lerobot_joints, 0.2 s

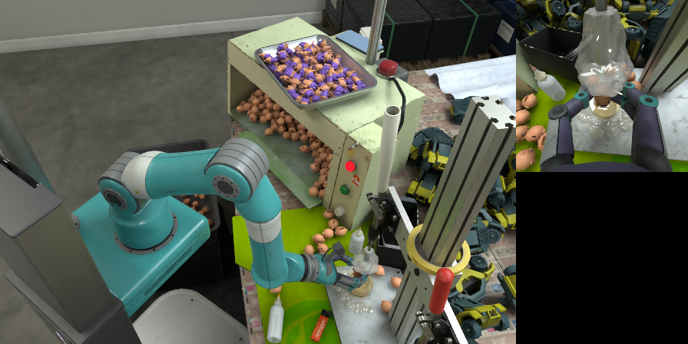R joints 78 55 119 -20 -72 114, 283 -446 843, 70 -58 -42, -64 -77 0, 18, tips 0 -15 122, 10 18 123, -10 17 123. Torso joints 540. Camera -274 -609 1710, 55 44 -71, 60 -80 -3
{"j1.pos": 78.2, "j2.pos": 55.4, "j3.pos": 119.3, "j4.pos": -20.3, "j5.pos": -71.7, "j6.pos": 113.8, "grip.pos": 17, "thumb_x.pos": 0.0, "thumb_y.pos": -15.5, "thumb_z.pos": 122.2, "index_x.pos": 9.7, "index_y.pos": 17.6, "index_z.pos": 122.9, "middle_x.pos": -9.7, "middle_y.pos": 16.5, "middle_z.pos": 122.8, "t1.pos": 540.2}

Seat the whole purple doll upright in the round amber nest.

{"j1.pos": 77.4, "j2.pos": 57.7, "j3.pos": 117.1, "j4.pos": -19.3, "j5.pos": -71.7, "j6.pos": 113.6, "grip.pos": 3, "thumb_x.pos": 0.0, "thumb_y.pos": -8.0, "thumb_z.pos": 119.9, "index_x.pos": 9.7, "index_y.pos": 11.6, "index_z.pos": 120.9, "middle_x.pos": -9.7, "middle_y.pos": 10.0, "middle_z.pos": 120.8, "t1.pos": 540.2}
